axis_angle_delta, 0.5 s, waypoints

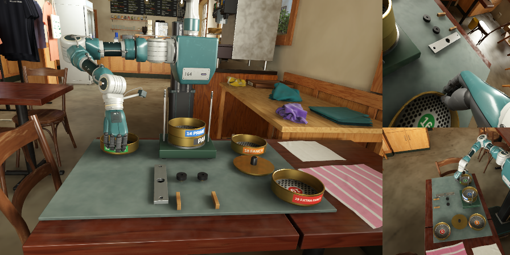R 391 -338 46, -27 -3 -96, 96 10 -28, 0, tips 15 42 124, 21 54 126, 3 53 125, -13 47 120, -28 50 109. Base. Camera 1225 -332 412, -90 27 -33, 27 96 6

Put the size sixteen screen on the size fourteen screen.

position: 0.0 0.1 5.0; rotation: -0.29 0.96 0.01 0.2; thumb: 0.6 3.8 -2.3; index: -0.2 -2.5 -1.2; middle: 0.1 -1.1 -0.5; ring: 0.1 -0.2 0.0; little: 0.0 0.0 0.0
base: 0.0 0.0 0.0
